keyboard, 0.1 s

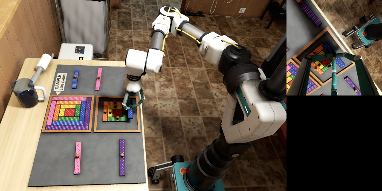R 36 880 659, 0 100 0, 43 0 -90, 10, tips 0 -12 198, 10 6 199, -9 5 199. Base. Camera 953, 9 77 64, 99 -11 0

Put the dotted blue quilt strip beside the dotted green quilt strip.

> f1 x10
